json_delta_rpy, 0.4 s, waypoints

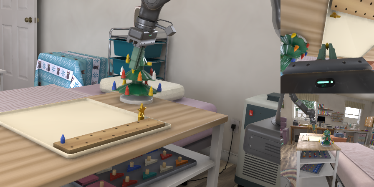R 515 250 973, 23 9 -97, -36 93 0, 10. Base. Camera -380 1074 1158, 70 -67 -22, -68 -73 6

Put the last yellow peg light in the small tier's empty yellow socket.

{"arm": {"position": {"x": 69.4, "y": -126.2, "z": 32.2}, "rotation": {"roll": -0.2, "pitch": -0.2, "yaw": -0.1}, "grip": 0.07}, "base": {"forward": 0.1, "left": 0.2, "turn_left": 0.0}}
